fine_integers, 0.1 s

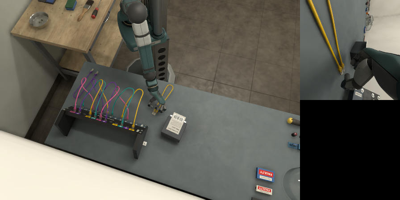R 111 589 870, 53 43 -73, -64 77 -1, 22, tips 17 21 107, 17 72 108, 6 43 74. Base. Camera 218 1001 2090, -8 -37 -93, -95 32 -5
11077,58877,87019,-8232,22648,3105,2160,1669,2122,10698,1713,7232,10787,624,4333,7408,0,0,0

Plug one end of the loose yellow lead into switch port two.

10291,58317,91369,-8099,22954,3273,2154,1664,2133,10697,1711,7223,10789,625,4340,7370,0,0,3
